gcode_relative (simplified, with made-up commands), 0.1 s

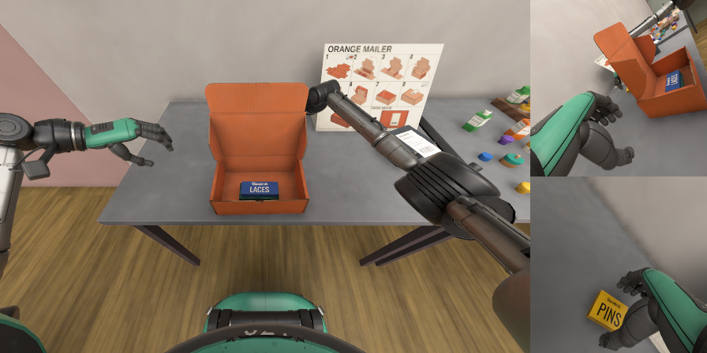R 709 -103 822, 1 0 -100, 93 37 1, 81, tips 15 -1 124, 21 94 126, 4 94 125, -12 95 122, -28 95 107. L 481 282 920, 22 -36 -90, -47 78 -43, 52, tips 15 -13 124, 21 -80 125, 4 -80 125, -12 -81 122, -27 -83 110. Base. Head 0 43. Camera 152 0 1253, 61 0 -79, 0 -100 0

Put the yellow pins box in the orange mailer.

T1 G91 G1 X0.0 Y0.4 Z-7.3 A0.0 B0.0 C0.0 S80.5
T2 G91 G1 X0.0 Y0.0 Z0.0 A0.0 B0.0 C0.0 S52.1
